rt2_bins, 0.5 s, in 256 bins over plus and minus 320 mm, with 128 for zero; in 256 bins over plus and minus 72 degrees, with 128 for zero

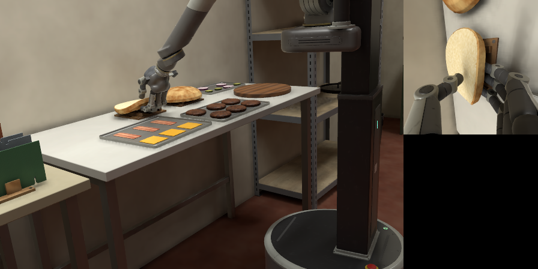R 695 315 918, 68 -19 -71, -68 19 -71, 47, tips 0 -29 175, 30 29 178, 0 42 180, -30 29 178. Base. Camera -424 1677 1252, 51 -81 -28, -86 -51 -8

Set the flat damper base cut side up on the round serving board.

0 128 128 129 127 125 128 198 128 128 128 128 128 128 128 128 128 128 128 128 128 128 128
